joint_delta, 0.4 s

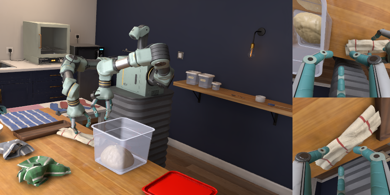R joints 97 0 -114 70 -91 99 -3, 475 17 981, -30 -9 -95, -78 -56 30, 70, tips 0 -43 147, 37 21 147, -37 21 147. L joints 126 35 -126 115 -91 79 0, 438 178 1091, -1 1 -100, 71 -70 -1, 49, tips 0 32 147, 28 -16 147, -28 -16 147. Torso joints 436. Base. Camera 1332 1321 1579, -70 -67 -25, -70 70 9

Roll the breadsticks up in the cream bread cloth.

R482466478423518554569508t500496500i503502500m497502500 L500500500500500500500499t500500500i500500500m500500500 B500500500
